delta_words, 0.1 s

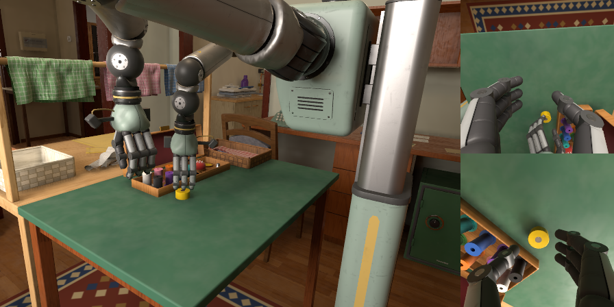R -129 329 868, -4 100 5, 21 6 -98, 59, tips 0 -39 145, 23 37 147, 0 38 146, -23 37 146. L -223 231 682, 0 100 1, -75 -1 67, 49, tips 0 34 145, 23 -32 147, 0 -32 147, -23 -32 147. Base. Camera 389, 1 27 96, 100 -4 0

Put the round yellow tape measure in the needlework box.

R down 3 tipaway 0 open 1t500500500i500500500m500500500r500500500 L right 0 open 1t500500500i500500500m500500500r500500500 B500500500
